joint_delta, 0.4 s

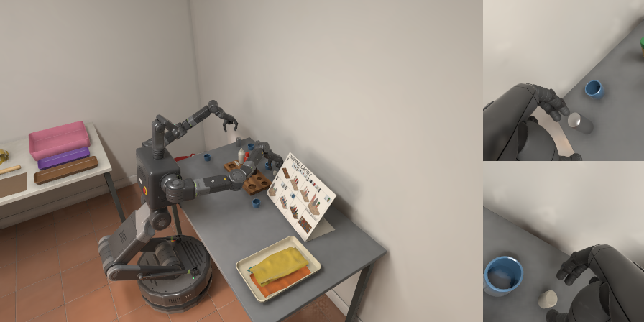R joints 92 11 -68 46 46 -71 42, 754 -125 55, -1 0 -100, 99 -14 0, 41, tips 15 19 124, 24 76 125, 7 75 125, -10 40 66, -21 39 59. L joints 87 41 -43 76 59 -87 12, 659 302 167, 1 -1 -100, -98 18 -1, 53, tips 15 -13 124, 24 -81 125, 6 -81 125, -10 -40 66, -21 -39 60. Torso joints 178. Base. Camera -231 -1437 1281, 40 71 -58, 86 -50 -2

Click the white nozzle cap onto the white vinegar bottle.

R478503472497501536518501t500499500i500500500m500501500r500500500l500500500 L499500500500500501500501t500500500i500501500m500500500r500500500l500500500 B500500500
